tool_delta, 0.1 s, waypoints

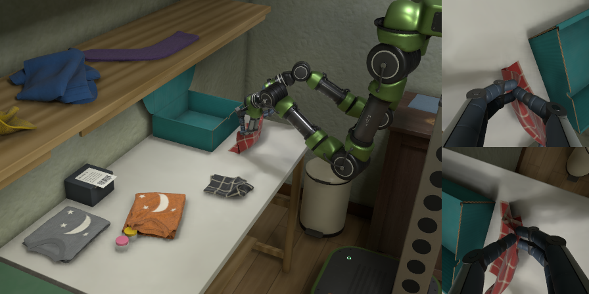R 201 957 1979, -30 95 9, 95 30 2, 0, tips 0 -7 142, 12 9 145, -12 8 145. L 114 944 1794, -24 95 19, -51 -29 81, 0, tips 0 4 141, 12 -6 144, -12 -5 144. Base. Camera 1040, 1 49 87, 100 -3 0

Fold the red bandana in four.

R476549519512504500500t500515493i500487494m500487494 L473447523487504504500t500487493i500511495m500511494 B500501500
